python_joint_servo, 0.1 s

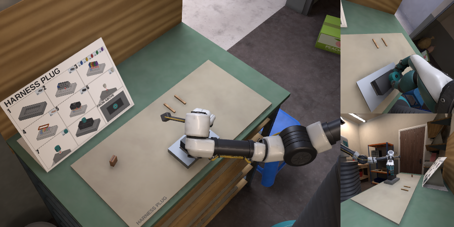R joints 49 -10 50 -44 -107 98, 578 -241 107, 0 0 -100, -17 -99 0, 22, tips 16 28 125, 24 65 126, 6 65 125, -11 42 56, -22 42 51. Torso joints 398. Base. Camera 607 535 1247, 5 -59 -80, -100 -9 1
arm.servo_j([0.859, -0.179, 0.878, -0.775, -1.867, 1.703])
arm.gripper.move(0.022)
arm.move_thumb(0.016, 0.028, 0.125)
arm.move_index(0.024, 0.065, 0.126)
arm.move_middle(0.006, 0.065, 0.125)
arm.move_ring(-0.011, 0.042, 0.056)
arm.move_little(-0.022, 0.042, 0.051)
torso.move(0.398)
base.move(0.000, 0.000, 0.000)

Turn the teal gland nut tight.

arm.servo_j([0.956, -0.164, 0.703, -0.693, -1.938, 1.947])
arm.gripper.move(0.008)
arm.move_thumb(0.017, 0.042, 0.121)
arm.move_index(0.023, 0.057, 0.124)
arm.move_middle(0.006, 0.060, 0.123)
arm.move_ring(-0.010, 0.042, 0.056)
arm.move_little(-0.021, 0.042, 0.051)
